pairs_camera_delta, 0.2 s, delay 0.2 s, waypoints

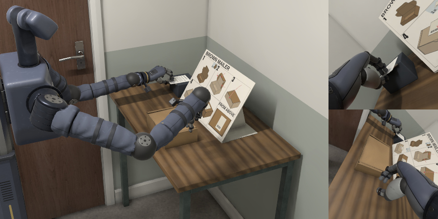R 105 70 1895, 0 87 50, -15 -49 86, 20, tips 15 30 124, 23 64 125, 6 64 126, -10 40 66, -21 39 60. L 27 -150 2412, 57 35 75, -64 76 14, 7, tips 15 -37 124, 23 -60 125, 7 -59 126, -10 -40 62, -21 -39 55. Base. Camera 1140, 0 -87 -49

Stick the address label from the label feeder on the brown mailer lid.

R: position x=+0 y=+0 z=+1 rotation rx=+0.2 ry=+0.6 rz=+0.0 grip=+1 thumb thumb_x=+0 thumb_y=+0 thumb_z=+0 index index_x=+1 index_y=+0 index_z=-1 middle middle_x=+0 middle_y=+0 middle_z=+0 ring ring_x=+0 ring_y=+0 ring_z=+0 little little_x=+0 little_y=+0 little_z=-1 | L: position x=+2 y=-9 z=-4 rotation rx=-0.2 ry=-0.1 rz=+0.2 grip=-7 thumb thumb_x=+0 thumb_y=-3 thumb_z=-1 index index_x=+0 index_y=+0 index_z=+0 middle middle_x=+0 middle_y=+5 middle_z=-2 ring ring_x=+0 ring_y=+0 ring_z=-1 little little_x=+0 little_y=-1 little_z=-1 | base forward=+0 left=+0 turn_left=+0.0
